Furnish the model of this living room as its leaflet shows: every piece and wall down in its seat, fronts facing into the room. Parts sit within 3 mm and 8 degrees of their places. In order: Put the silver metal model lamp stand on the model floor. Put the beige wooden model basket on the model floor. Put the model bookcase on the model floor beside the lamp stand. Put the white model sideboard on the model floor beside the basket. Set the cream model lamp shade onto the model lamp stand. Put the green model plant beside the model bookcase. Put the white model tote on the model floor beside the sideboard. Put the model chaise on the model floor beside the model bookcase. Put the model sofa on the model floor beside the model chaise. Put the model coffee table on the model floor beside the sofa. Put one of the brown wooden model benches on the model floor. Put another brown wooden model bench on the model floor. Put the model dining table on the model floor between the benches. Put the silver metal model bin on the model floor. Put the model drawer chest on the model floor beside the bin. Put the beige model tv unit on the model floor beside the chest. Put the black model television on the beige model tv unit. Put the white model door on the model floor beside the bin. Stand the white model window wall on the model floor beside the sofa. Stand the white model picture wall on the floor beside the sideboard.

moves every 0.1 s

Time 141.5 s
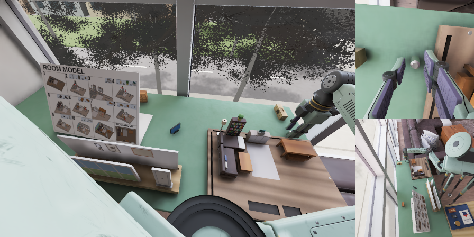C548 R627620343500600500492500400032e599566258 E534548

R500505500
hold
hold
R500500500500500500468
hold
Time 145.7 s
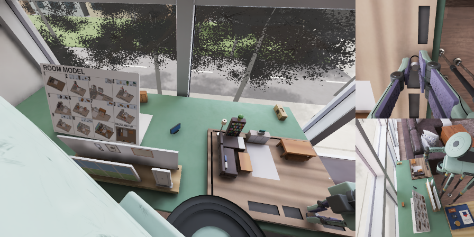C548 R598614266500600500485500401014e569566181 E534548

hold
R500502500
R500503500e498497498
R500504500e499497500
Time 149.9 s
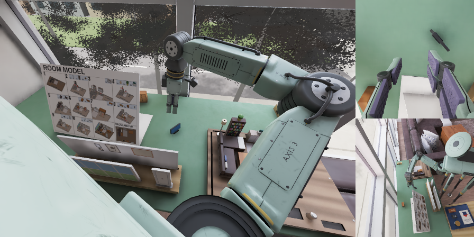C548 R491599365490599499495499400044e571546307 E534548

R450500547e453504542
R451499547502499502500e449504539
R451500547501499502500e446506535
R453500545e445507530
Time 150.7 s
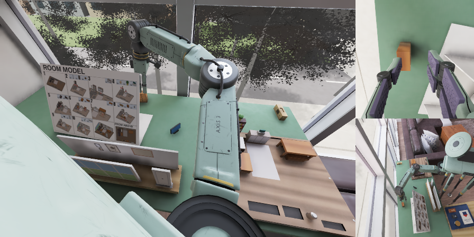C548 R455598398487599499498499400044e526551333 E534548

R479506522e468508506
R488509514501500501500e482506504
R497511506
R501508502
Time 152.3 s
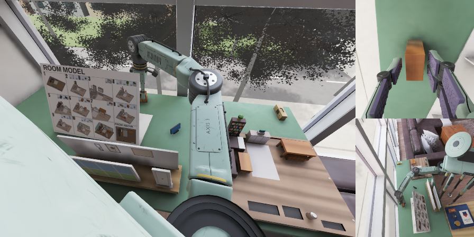C548 R450612403486599500499500400044e520559336 E534548

R500501500500500500473
hold
hold
hold
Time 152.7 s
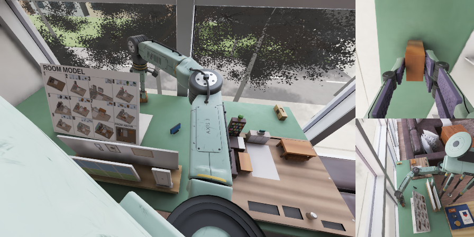C548 R450613403486599500499500400028e520559336 E534548

hold
hold
hold
hold
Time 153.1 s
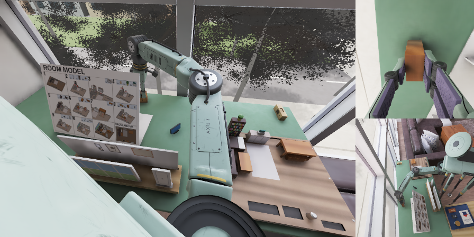C548 R450613403486599500499500400027e520559336 E534548

hold
hold
R500490500
R501479499500501500500
R505466496500503500500e502480495
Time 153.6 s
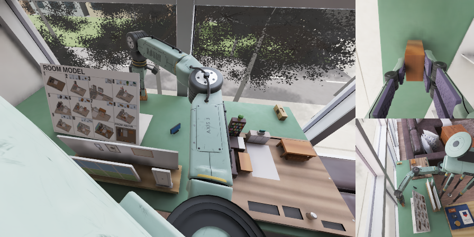C548 R451607403486599500498500400027e519558336 E534548

R513459492500507500500e511473492
R528457484500514500500
R541460475500521500500
R551469468499527500500e560483477
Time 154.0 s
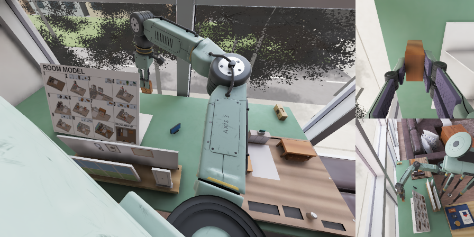C548 R463590395486599505476501403027e531547331 E534548

R556476465499530500500e562488472
R559482464499531500500e560492469
R560483464499531500500e557497466
R560483464498531500500e552495462
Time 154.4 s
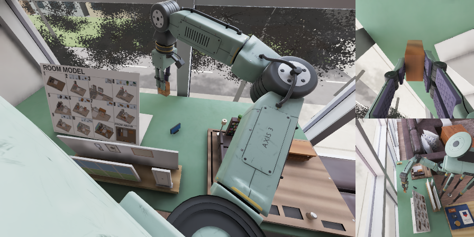C548 R487582381489599511437501423027e557543318 E534548

R558483465498531500500e545490457
R558482465499531500500e541491455
R558480464499531500500e538499457
R558480464499531500500
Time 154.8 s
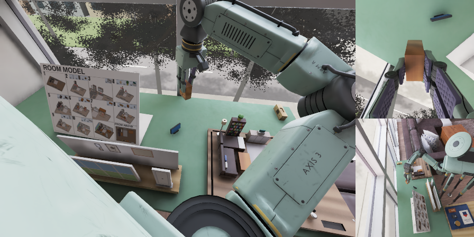C548 R511574366494599514410500457027e575540299 E534548

R557481464499530500500
R557481462499531500500e525490445
R556483461499532500500e520489443
R556487459499533500500e517490440
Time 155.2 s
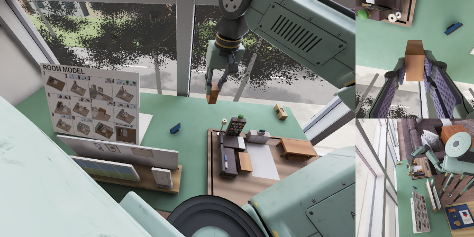C548 R534567350500599515400500501027e586537277 E534548

R554491456499533500500e514494439
R551496454499533500500e511498439
R549500453499533500500e507500438
R546505451499533500500e503502437
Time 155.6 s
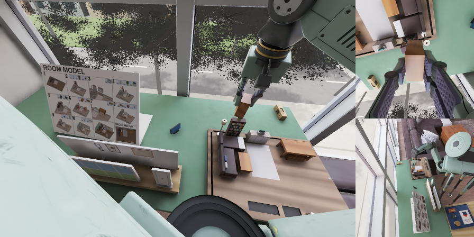C548 R555566331507599513411500546027e591536252 E534548

R543509449499534501500e499505437
R538512447499534501500e494507437
R536514445500534500500e486503433
R532516444500533500500e480502434
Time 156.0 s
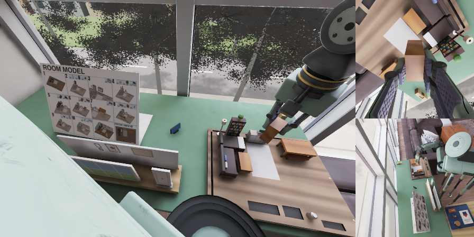C548 R570571309511599509442499581027e588538224 E534548

R529518443499533500500e477505438
R527522440499534500500e474512439
R524524441499532500500e472515443
R521529445500530500500e471518449
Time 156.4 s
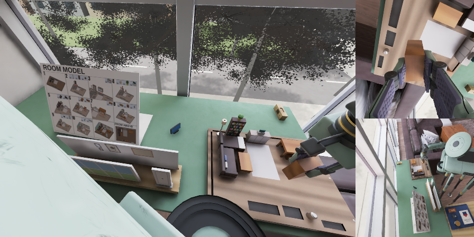C548 R581581285514599503485499599027e578543199 E534548

R518533450500527500500e471519455
R514537460499522500500e476519465
R509537472499515500500e483518476
R505535483499509500500
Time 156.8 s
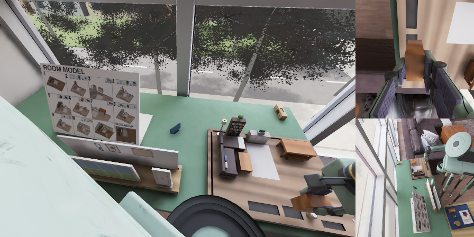C548 R586596270514599498514500599027e568551183 E534548

R502530492500504500500
R501523497
R500516500
R500509500
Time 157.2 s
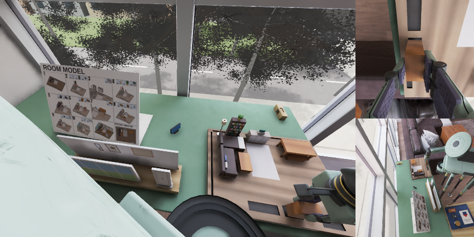C548 R586605269514599498516500599027e567556181 E534548

R500504500
hold
hold
R500500500
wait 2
R500502500
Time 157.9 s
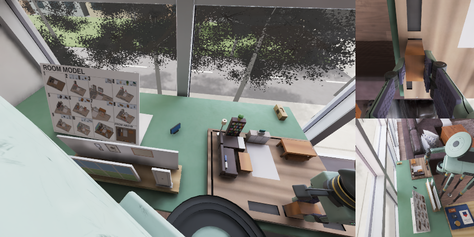C548 R586606269514599498515500599027e567557181 E534548

R499503501
R499504501
R500504500
R500504500
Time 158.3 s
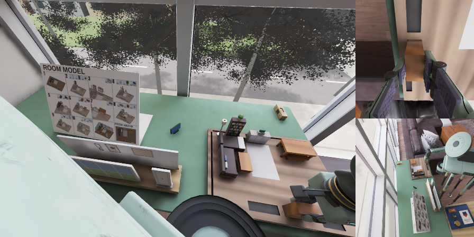C548 R586607269514599498515500599027e567558181 E534548

R500504500
hold
hold
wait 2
R500501500500501500510
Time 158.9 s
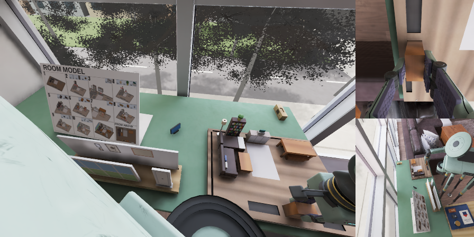C548 R586608269514599498515500599027e567558181 E534548

R500501500500501500506
R500501500500500500500
R500500500
hold
hold
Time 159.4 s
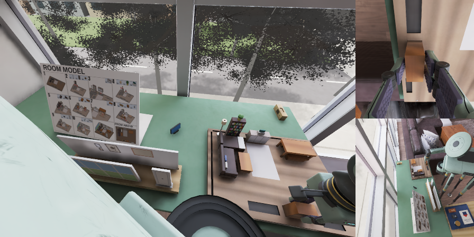C548 R586608269514599498516500599033e567558181 E534548

R500491500
R500481502500499500500e499488502
R504475510500496500500
R510475522500491500508
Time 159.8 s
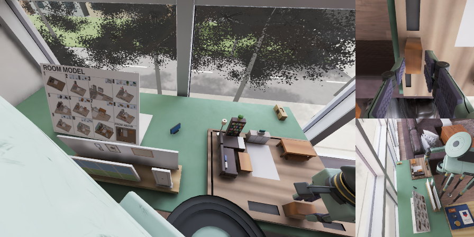C548 R587602270514599499514500599033e568555182 E534548

R518482540500483500500
R524491554500476500500e539495547
R526498561500473500500e539498553
R528500564500473499500e536502555
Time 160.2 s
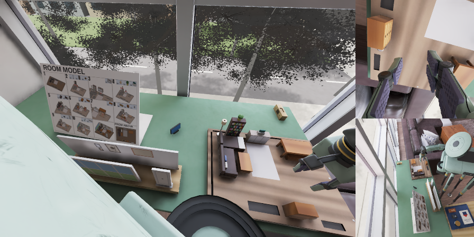C548 R595597290513599502484500599041e582552200 E534548

R528503565500473499500e532505556
R528505564501473499500e527507556
R528506564501473499500e523510556
R528507562501473499500e518510555
